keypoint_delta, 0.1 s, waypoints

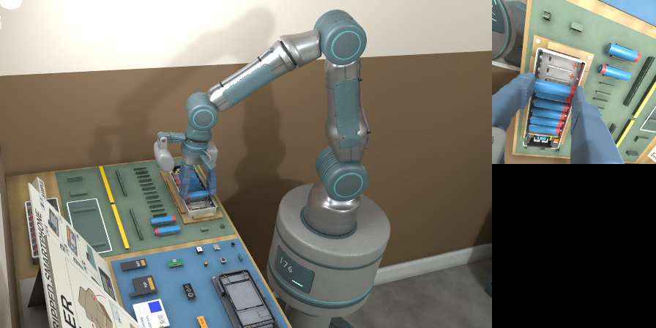R -49 908 1199, -9 99 -4, -92 -10 -37, 63. Base. Camera 958, 7 55 83, 99 -13 0

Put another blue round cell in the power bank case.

R501509500496499498504500501 B500500500
